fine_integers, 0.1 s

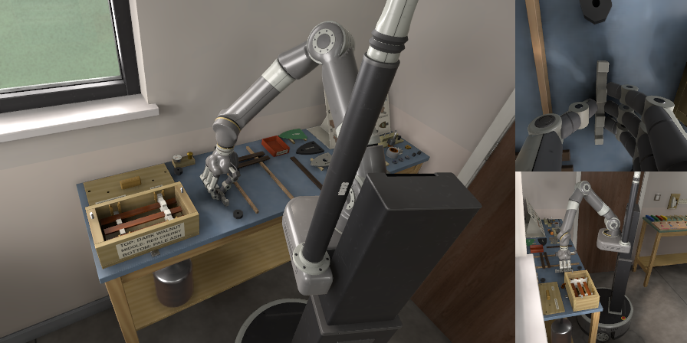R 394 353 28, -4 8 -100, -39 92 9, 9, tips 0 -18 175, 30 15 178, 0 14 178, -30 15 178. Base. Camera -500 416 866, 75 -17 -63, -13 -99 11
39425,35305,2826,6183,-30580,-1340,889,0,-1782,17542,3034,1462,17776,0,1437,17811,-3034,1481,17761,0,0,0

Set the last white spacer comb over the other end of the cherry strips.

39432,35320,4339,6180,-30585,-1344,0,0,-509,17032,3034,909,17579,0,669,17544,-3034,960,17570,1,1,1
